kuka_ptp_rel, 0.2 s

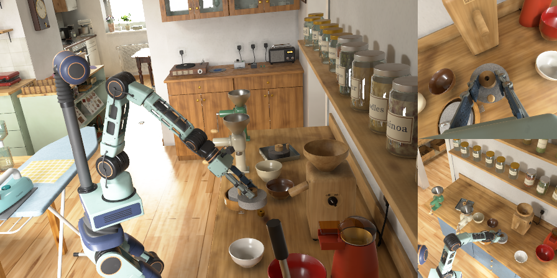R joints 51 13 4 119 30 4 -33, 442 -424 147, 51 -47 -72, -68 -73 0, 41. Torso joints 324. Base. Camera -242 -1620 929, 38 85 -38, 89 -44 -10

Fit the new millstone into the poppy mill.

PTP_REL {A1 -6.51, A2 -4.65, A3 -3.15, A4 2.34, A5 -2.62, A6 2.08, A7 3.00}
GRIP(31.6)
